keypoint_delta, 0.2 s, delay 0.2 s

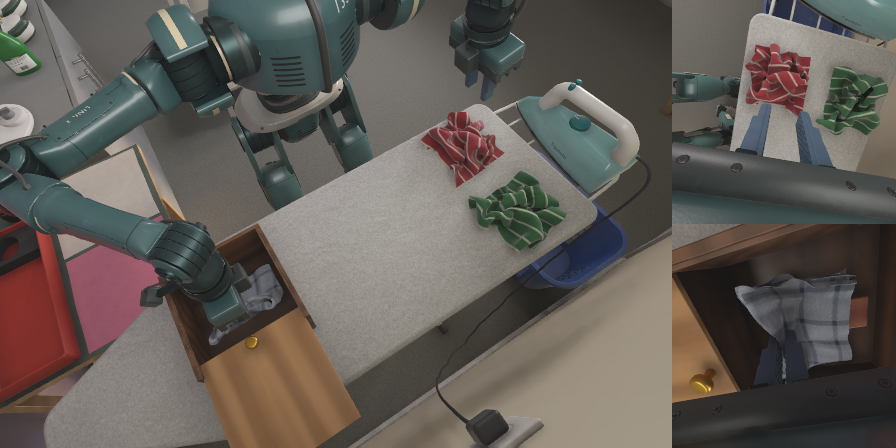R -202 619 143, 7 99 -13, -50 14 85, 6. L 224 483 502, 21 97 13, 52 0 -86, 30. Base. Camera 813, -5 90 44, 100 6 0

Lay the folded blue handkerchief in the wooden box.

R503519496511494479507500486 L500500500 B500500500
